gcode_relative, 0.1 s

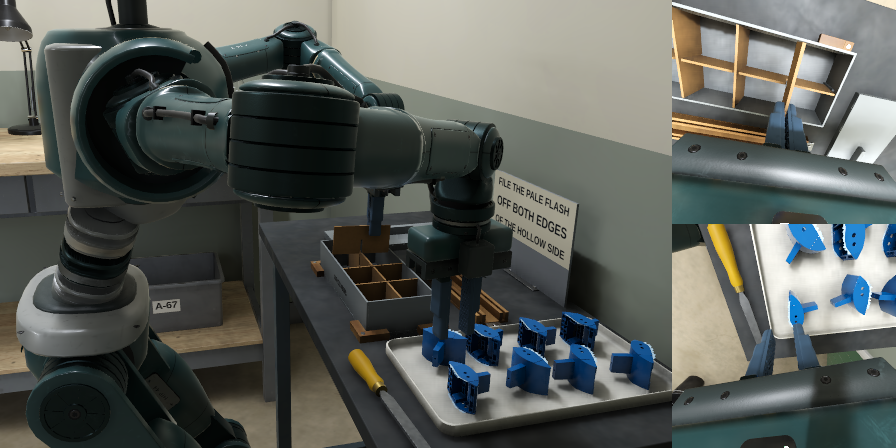R 366 -338 114, 0 1 -100, 100 9 0, 24. L 413 79 100, -4 0 -100, 1 100 0, 2. Base. Camera 42 -955 451, 27 92 -30, 96 -28 1

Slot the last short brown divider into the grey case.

T2 G91 G1 X-0.9 Y0.3 Z-2.0 A0.0 B-0.8 C0.0 S0.0
